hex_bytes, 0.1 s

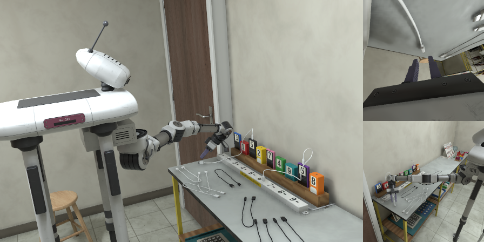R 54 767 2062, -63 75 21, -31 0 -95, 25. Base. Camera 822, -2 26 97, 100 10 0

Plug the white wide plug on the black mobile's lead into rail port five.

80A7FB809800800800C51800800800
